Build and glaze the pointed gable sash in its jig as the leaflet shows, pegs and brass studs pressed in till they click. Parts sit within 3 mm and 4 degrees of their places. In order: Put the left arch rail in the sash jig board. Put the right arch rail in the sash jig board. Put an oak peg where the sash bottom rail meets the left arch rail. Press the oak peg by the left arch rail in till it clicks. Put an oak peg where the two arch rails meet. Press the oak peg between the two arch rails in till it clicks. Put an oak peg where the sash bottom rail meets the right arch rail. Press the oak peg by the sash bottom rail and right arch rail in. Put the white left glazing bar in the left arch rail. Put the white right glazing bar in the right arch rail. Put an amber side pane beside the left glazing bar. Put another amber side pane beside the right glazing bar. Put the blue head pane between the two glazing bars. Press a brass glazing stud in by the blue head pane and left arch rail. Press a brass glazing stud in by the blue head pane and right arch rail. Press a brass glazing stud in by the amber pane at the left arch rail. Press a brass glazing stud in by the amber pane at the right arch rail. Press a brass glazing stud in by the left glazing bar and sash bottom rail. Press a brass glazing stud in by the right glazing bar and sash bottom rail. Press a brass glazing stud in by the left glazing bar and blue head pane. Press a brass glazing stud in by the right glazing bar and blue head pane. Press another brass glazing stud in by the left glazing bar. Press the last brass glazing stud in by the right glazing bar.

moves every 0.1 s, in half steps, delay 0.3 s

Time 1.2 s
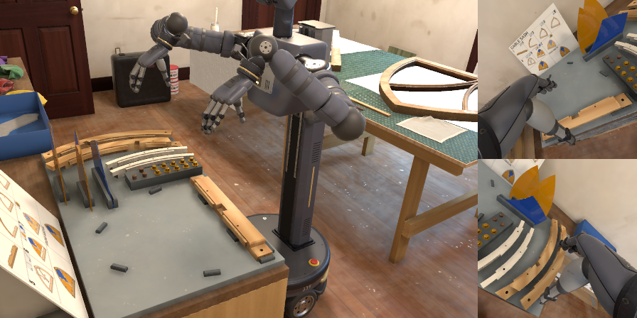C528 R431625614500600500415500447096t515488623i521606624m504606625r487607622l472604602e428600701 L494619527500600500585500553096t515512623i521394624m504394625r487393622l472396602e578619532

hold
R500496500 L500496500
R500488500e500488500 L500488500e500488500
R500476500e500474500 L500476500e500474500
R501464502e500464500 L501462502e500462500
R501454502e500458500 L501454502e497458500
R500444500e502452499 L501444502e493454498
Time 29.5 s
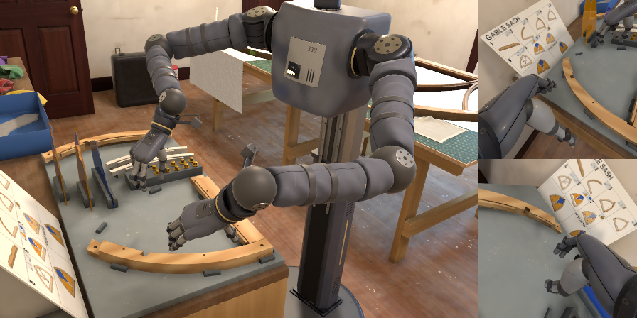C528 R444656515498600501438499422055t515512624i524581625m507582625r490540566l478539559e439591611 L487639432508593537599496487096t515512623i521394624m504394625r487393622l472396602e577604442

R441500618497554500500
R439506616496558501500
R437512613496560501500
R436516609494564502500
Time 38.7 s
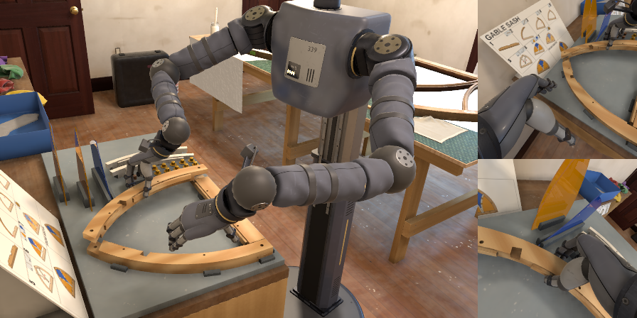C528 R434669521491598482414502551036t518519626i521571626m504570627r490540566l478539559e445607594 L487640432508593537599496487096t515512623i521394624m504394625r487393622l472396602e577604442

R494512502506500495500
R496516501
R498514501
R501510502
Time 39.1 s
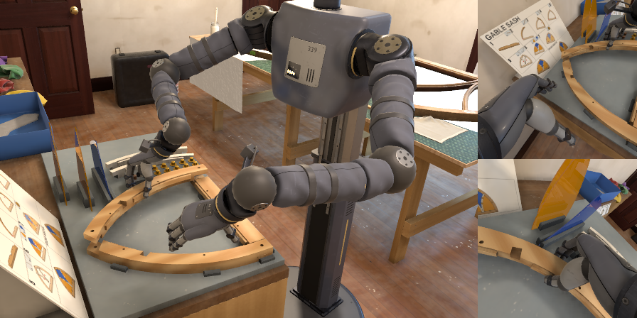C528 R434670521492598483414502551036t518519626i521571626m504570627r490540566l478539559e445607593 L487640432508593537599496487096t515512623i521394624m504394625r487393622l472396602e577604442

R502506499
R503504497
R505502496
R503504497
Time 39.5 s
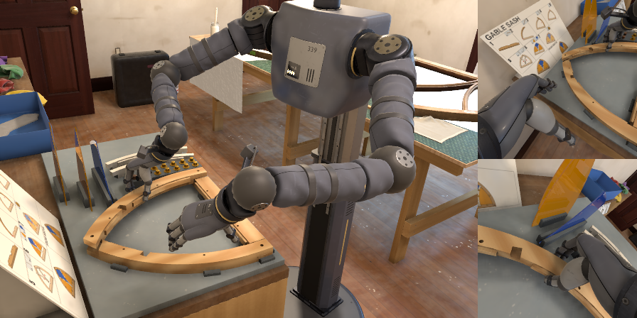C528 R433674521494599485414502551036t518519626i521571626m504570627r490540566l478539559e446609593 L487640432508593537599496487096t515512623i521394624m504394625r487393622l472396602e577604442

R502510499
R501512502
R501512502
R501510502502500499500
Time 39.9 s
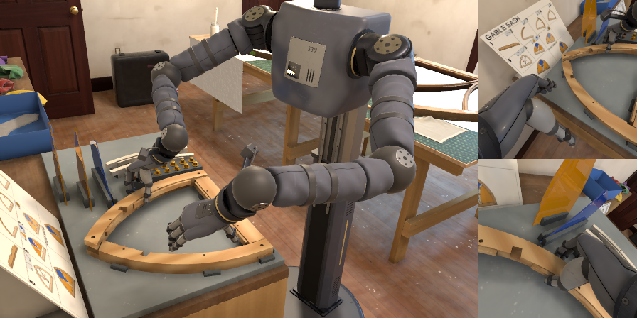C528 R434675521493599485414502551036t518519626i521571626m504570627r490540566l478539559e446609592 L487640432508593537599496487096t515512623i521394624m504394625r487393622l472396602e577604442

hold
hold
R501496502504500502500
R501486502507500502500
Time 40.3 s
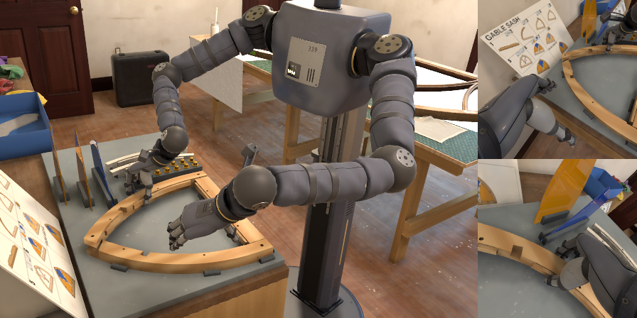C528 R434676521494599484414503551036t518520626i521571627m504570627r490540566l478539559e447610592 L487639432508593537599496487096t515512623i521394624m504394625r487393622l472396602e577604442

R501484502510500505500
R498484501511498506500e497488481
R500496500
R500506500504500502500
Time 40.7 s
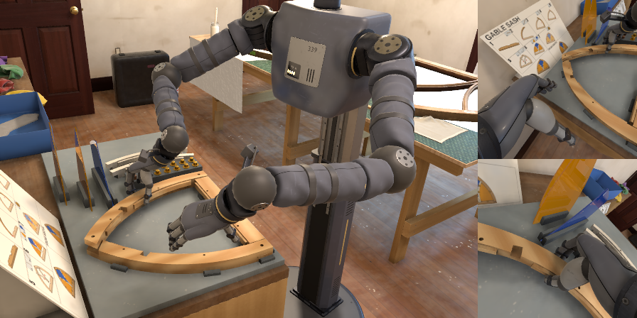C528 R434675521493599487414501551036t518519626i521571626m504570627r490540566l478539559e446610591 L487640432508593537599496487096t515512623i521394624m504394625r487393622l472396602e577604442

R501512502 L500500500
R500508500
R502506499
R503506497
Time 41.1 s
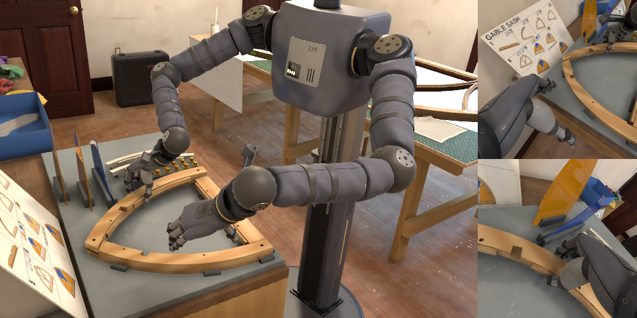C528 R434674521491599492414496550036t518519626i521571626m504570627r490540566l478539559e446609589 L487639432508593537599496487096t515512623i521394624m504394625r487393622l472396602e577604442

R503512497
R502516499
R500514500
R501510502
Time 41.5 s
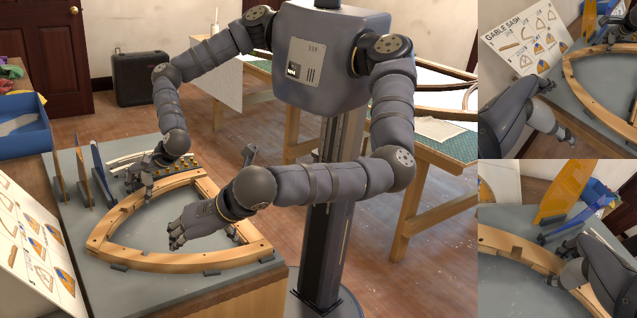C528 R434675521490599492414495550036t518519626i521571626m504570627r490540566l478539559e447609588 L487639432508593537599496487096t515512623i521394624m504394625r487393622l472396602e577604442

hold
hold
hold
Rt495485499i500511500m500511500
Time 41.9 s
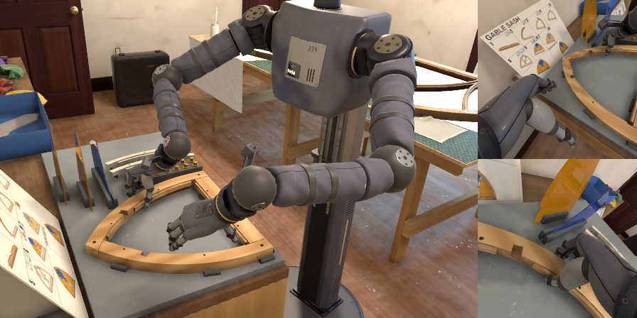C528 R434677521490599492414496550036t518520626i521571626m504570627r490540566l478539559e447610588 L487639432508593537599496487096t515512623i521394624m504394625r487393622l472396602e577604442

Rt495479497i500512500m500510500
Rt495479497i499512500m501510500
R499502498t498490498i500506500m500508500
Rt499504500i500500499m500503499
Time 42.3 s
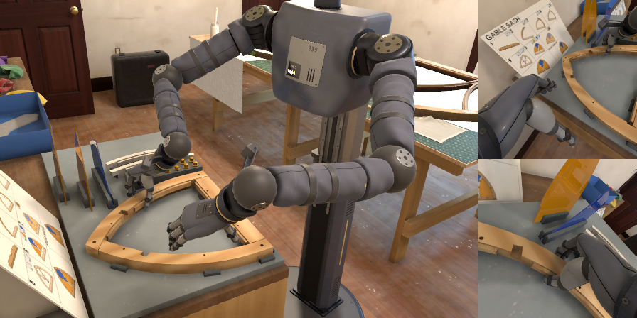C528 R434677521490599492414496550037t518519626i521572626m504570627r490540566l478539559e447610588 L487639432508593537599496487096t515512623i521394624m504394625r487393622l472396602e577604442

Rt500511501i501497499m499500499
Rt500511501
hold
Rt500504500
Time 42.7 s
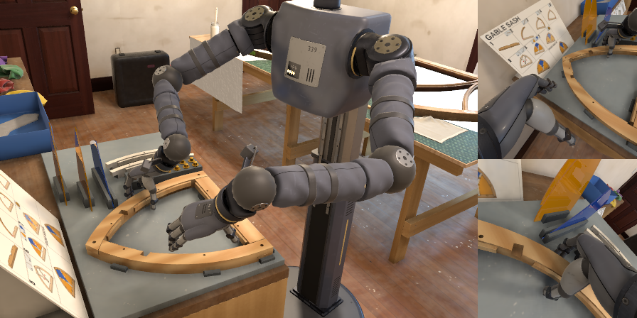C528 R434679521490599492414496550066t513501624i520583626m504582627r490540566l478539559e448611588 L487640432508593537599496487096t515512623i521394624m504394625r487393622l472396602e577604442

hold
hold
hold
R500480500t502503500i503497500m503495500
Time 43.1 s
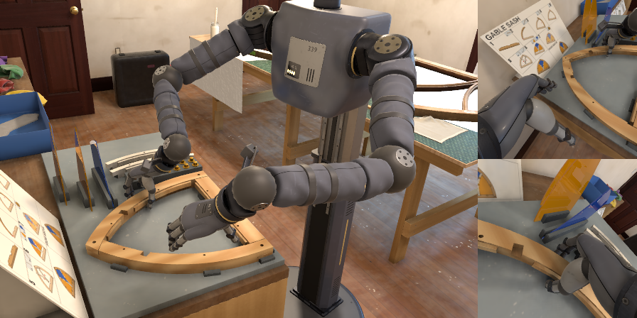C528 R434679521490599492414496550053t513513625i521580625m504581626r490540566l478539559e448611588 L487639432508593537599496487096t515512623i521394624m504394625r487393622l472396602e577604442

R501458504t502511500i503489500m503488500
R497436521500492500500i502489500m502487500e477466531
R492432549504480499500t500511500i500489500m500494500e470454560
R485456587509466498500t500504500m500495500e473452600
R481488615511456498500t500503500e483452634
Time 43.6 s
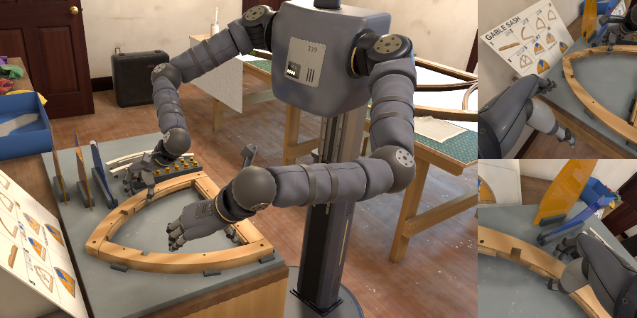C528 R434674521490599492414496550045t515516625i523577626m506576626r490540566l478539559e447609589 L487640432508593537599496487096t515512623i521394624m504394625r487393622l472396602e577604442

R481504622511454498500t500502499i500498499m500496499e498454642
R485506611510456496500t501509498i500495499m500494498r500500498l501501499e511452631
R489504581509466498500t500502500i501500500m500500499r501500500l501500500e514460599
R492502552504478499500i500501500m500501500e513470563
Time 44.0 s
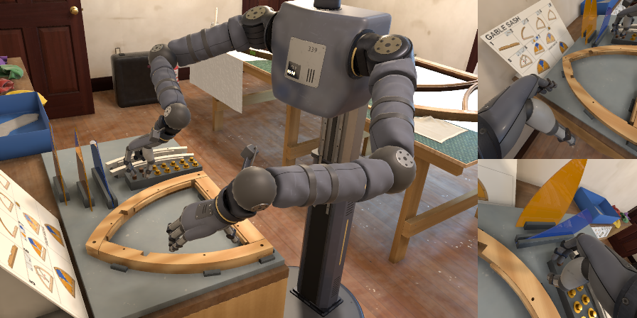C528 R432665537493600496405494529026t515526625i523566626m506567626r490540566l478539559e442599608 L487640432508593537599496487096t515512623i521394624m504394625r487393622l472396602e577604442

R497502524r500500501l500500501e508486530
R498500507i500501500
Rt500499500
hold
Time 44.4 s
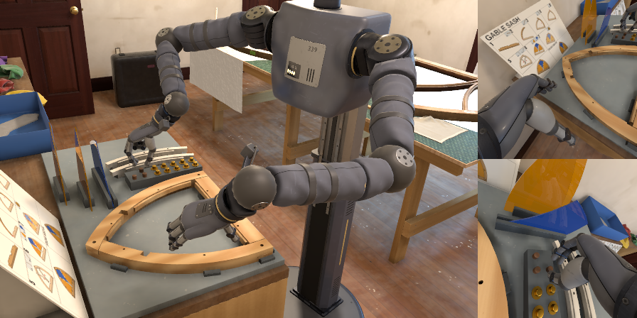C528 R429666557495600500400495503021t515529624i524565625m506565625r491540566l479539559e444591630 L487639432508593537599496487096t515512623i521394624m504394625r487393622l472396602e577604442

R500502500
R500512500
R500526500
R500530500
R500528500
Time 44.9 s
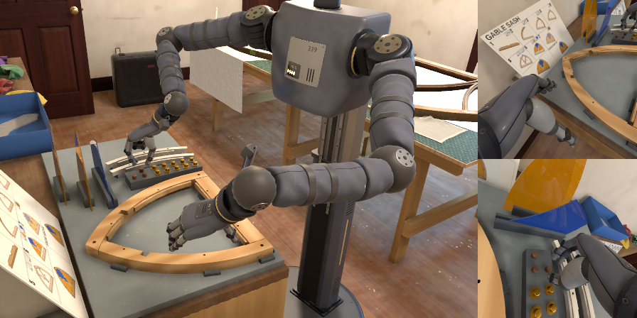C528 R429666557495600500400495503023t515528624i524566625m506565625r490540566l479539560e445591631 L487639432508593537599496487096t515512623i521394624m504394625r487393622l472396602e577604442

R500516500
R500506500
hold
hold
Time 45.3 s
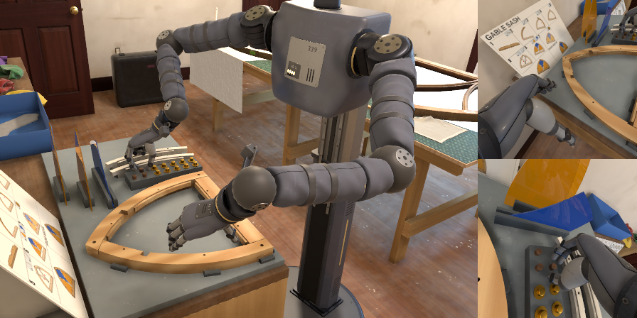C528 R429671557495600500400495503023t515528624i524566625m506565625r490540566l479539560e445593630 L487639432508593537599496487096t515512623i521394624m504394625r487393622l472396602e577604442

R498508501t500503500i500497500m500496500
R497510503t500504500i500496500
R497510503i500496500m500495500
Rt501504500i500496500m500495500
Rt501505500i500496500m500496500
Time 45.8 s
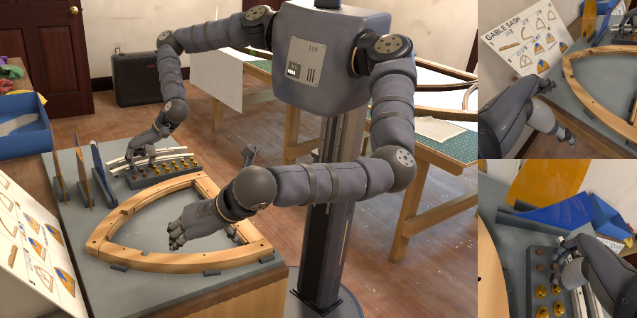C528 R429672557495600499400495503020t514529624i524565625m506564625r490540566l479539560e445593630 L487639432508593537599496487096t515512623i521394624m504394625r487393622l472396602e577604442

Ri500496500m500495500
Rt501506500i500495500m500495500
R495510504t501507500i500495500m500498500
R497506503t501508499i500495500m500501499
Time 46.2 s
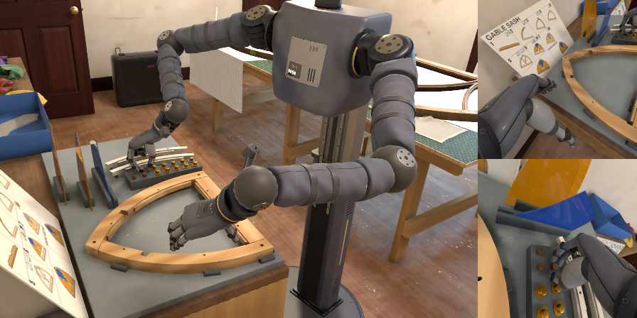C528 R429672556495600499400495503014t514530625i524560625m506558625r490540566l479539560e445593630 L488639432508593537599497487096t515512623i521394624m504394625r487393622l472396602e577604442

R497504503t501509499i500495500m500501499
R497496503501500502500t500509499i499500500m500501500
R497486503t501510497i498496498m500496499r500500499l500500499
R500478500t502516494i497492496m499491497r500500497l500500497
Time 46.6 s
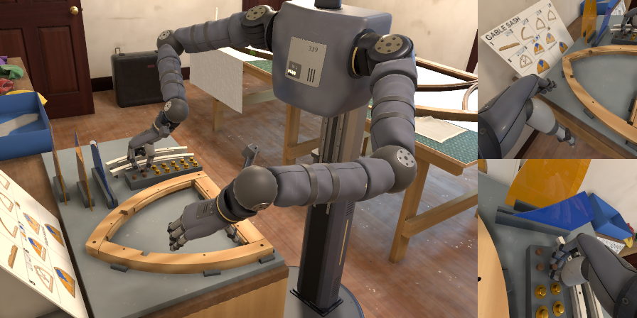C528 R429672557495600499400495503008t514533625i524555626m506557625r490540566l479539560e445593630 L487639432508593537599496487096t515512623i521394624m504394625r487393622l472396602e577604442

R500472500t503521491i497486494m499487494l501500497
R500464500i497488495r500500497
R503456497t503521492i497488495r500500497l501501497
R520448480500496500500
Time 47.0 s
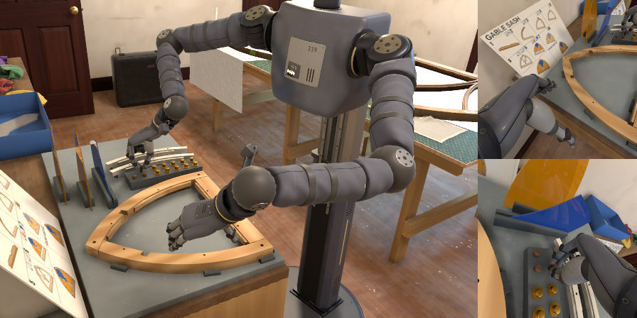C528 R429669557495600500400495503004t514536625i524555625m506557625r490540564l478539558e445592631 L487639432508593537599496487096t515512623i521394624m504394625r487393622l472396602e577604442

R542446460500492500500r500500497e487492469
R571466433500486500500r500500497l500500498e479510433
R591488413501482502500e480532404
R603502402502480499500e487544384
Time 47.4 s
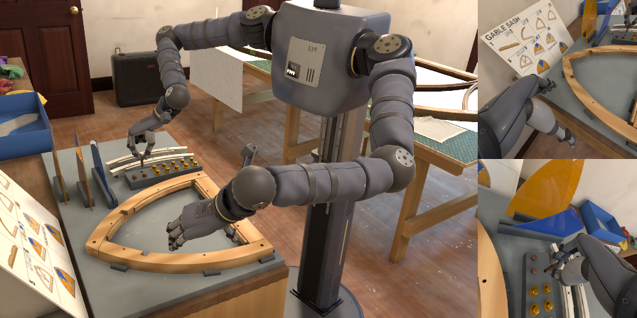C528 R431659554495600499400495501003t514537624i523555625m506556625r490540561l479540555e444590631 L487639432508593537599496487096t515512623i521394624m504394625r487393622l472396602e577604442

R603504402502480499500r500501498l500501498e497544375
R605504404500480500500e508542372
R603502402500480500500e520540371
R603500402500480500500r500501499l500501499e532534372
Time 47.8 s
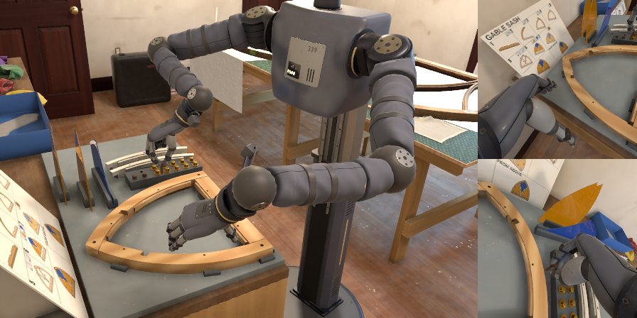C528 R451656536495600499401495488003t514537624i523555625m506556625r490540559l479540553e441595613 L487639432508593537599496487096t515512623i521394624m504394625r487393622l472396602e577604442

R603500402500480500500e542528374
R603502405499480498500e551524382
R603502405499480498500r499501499e559518388
R603502405500480500500e567512391
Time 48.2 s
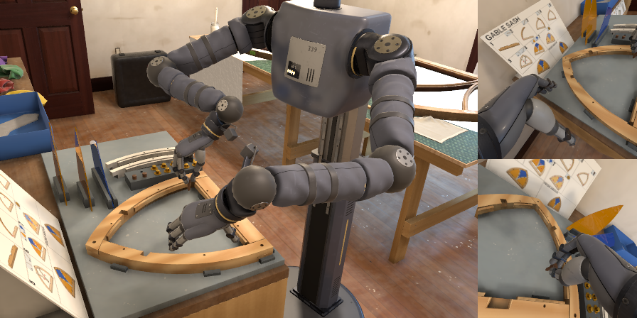C528 R473657515495600499404495474003t514537624i523555625m506556625r490541557l478541551e445603585 L487639432508593537599496487096t515512623i521394624m504394625r487393622l472396602e577604442

R603502405500480500500e575508398
R605502404499480498500e580506406
R603502405497480500500e589518423
R591508416497482500500e588520440
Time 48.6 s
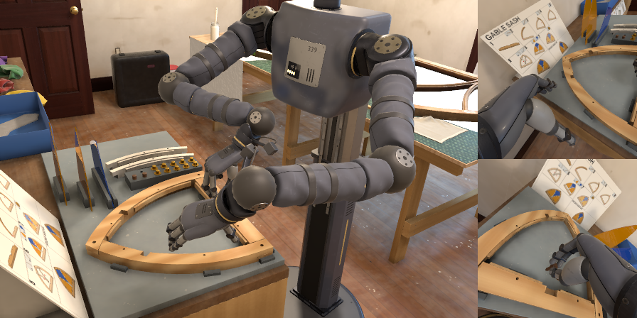C528 R492657497495600498408495461003t514537624i523555625m506556625r490542556l478542551e457607560 L487639432508593537599496487096t515512623i521394624m504394625r487393622l472396602e577604442

R574516430499484498500e578522459
R544528456e555530484
R517534483497496500500e528530502
R502524499
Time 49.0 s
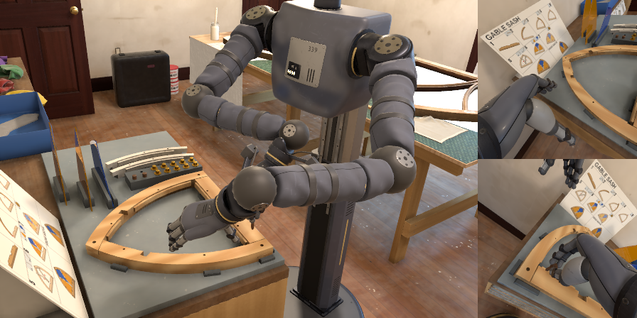C528 R515658475495600498415495448003t514537624i523555625m506556625r490542556l478542551e475610542 L487639432508593537599496487096t515512623i521394624m504394625r487393622l472396602e577604442

hold
hold
hold
R499506498
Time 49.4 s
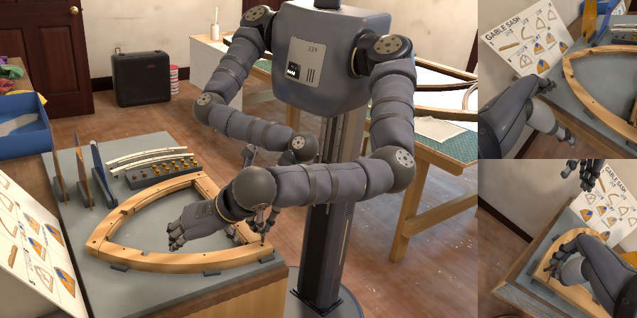C528 R520664471496600497417495445003t514537624i523555625m506556625r490542556l478542551e483615541 L487640432508593537599496487096t515512623i521394624m504394625r487393622l472396602e577604442

R497510497e507514508
R497512500e509522511
R498514501e509520511
R498516501t502520492m499489494r500501500e507514508
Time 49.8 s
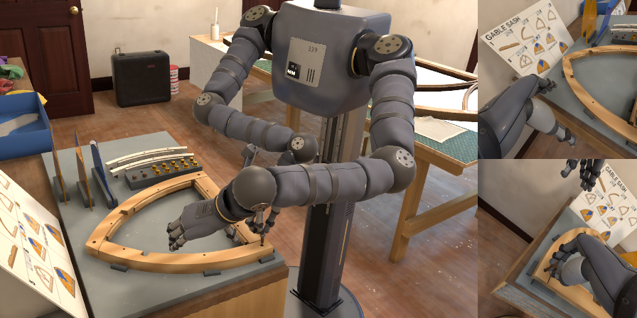C528 R520664470496600497417494445003t514537624i523555625m506556625r490542556l478542551e483615541 L487639432508593537599496487096t515512623i521394624m504394625r487393622l472396602e577604442

R500518500
R500520500
R500520500
R498518501
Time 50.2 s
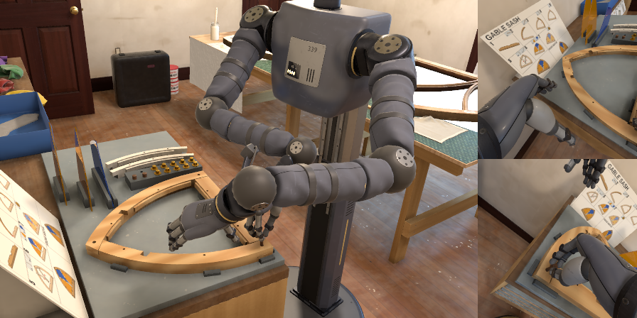C528 R519667470496600497417495445003t514537624i523555625m506556625r490542556l478542551e485619543 L487639432508593537599496487096t515512623i521394624m504394625r487393622l472396602e577604442

R498514501e508512506
R498512501e508512506
hold
hold
